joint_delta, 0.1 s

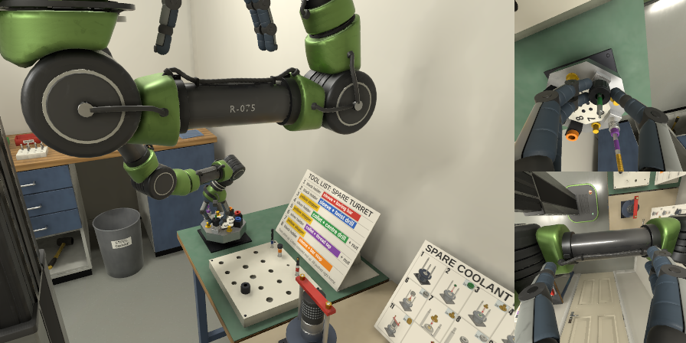R joints 0 79 130 0 111 0, 258 -222 1616, 0 0 -100, 100 0 0, 126, tips 0 -75 146, 12 74 147, -12 74 147. L joints 25 19 66 -31 -111 -52, 468 457 918, 0 0 -100, -92 39 0, 26, tips 0 23 146, 12 -20 147, -12 -21 147. Torso joints 812. Base. Camera 85 -691 1639, 41 82 -39, 90 -44 0

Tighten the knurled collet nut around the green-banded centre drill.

R500501501500499500500 L484450572428626272485t500493497i500505498m500506498
